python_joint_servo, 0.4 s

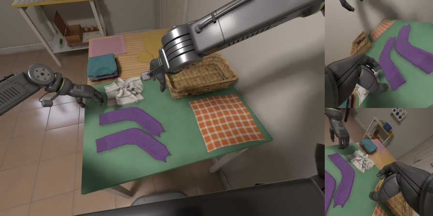R joints 132 27 -128 125 70 -49 90, 463 -45 1068, 0 0 -100, 96 28 0, 45, tips 13 12 105, 18 69 106, 3 71 105, -10 70 102, -23 72 92. L joints 66 55 -77 85 110 -62 -63, 522 230 914, 0 -1 -100, -14 99 -1, 43, tips 13 -13 105, 18 -68 106, 3 -69 105, -10 -68 102, -23 -72 92. Torso joints 752. Base. Head -8 55. Camera 125 -9 1412, 57 -8 -82, -14 -99 0
right.servo_j([2.297, 0.469, -2.231, 2.186, 1.215, -0.863, 1.574])
right.gripper.move(0.045)
right.move_thumb(0.013, 0.012, 0.105)
right.move_index(0.018, 0.069, 0.106)
right.move_middle(0.003, 0.071, 0.105)
right.move_ring(-0.010, 0.070, 0.102)
right.move_little(-0.023, 0.072, 0.092)
left.servo_j([1.148, 0.961, -1.336, 1.488, 1.924, -1.078, -1.099])
left.gripper.move(0.043)
left.move_thumb(0.013, -0.013, 0.105)
left.move_index(0.018, -0.068, 0.106)
left.move_middle(0.003, -0.069, 0.105)
left.move_ring(-0.010, -0.068, 0.102)
left.move_little(-0.023, -0.072, 0.092)
torso.move(0.752)
base.move(0.000, 0.000, 0.000)
head.move(-0.139, 0.958)

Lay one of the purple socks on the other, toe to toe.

right.servo_j([1.922, 0.512, -2.252, 2.200, 0.718, -0.829, 1.599])
right.gripper.move(0.037)
right.move_thumb(0.013, 0.018, 0.104)
right.move_index(0.018, 0.064, 0.105)
right.move_middle(0.003, 0.066, 0.105)
right.move_ring(-0.010, 0.067, 0.102)
right.move_little(-0.023, 0.070, 0.092)
left.servo_j([1.088, 0.928, -1.351, 1.447, 1.914, -1.018, -1.159])
left.gripper.move(0.039)
left.move_index(0.018, -0.066, 0.106)
left.move_middle(0.003, -0.067, 0.105)
left.move_ring(-0.010, -0.067, 0.102)
left.move_little(-0.023, -0.069, 0.092)
torso.move(0.754)
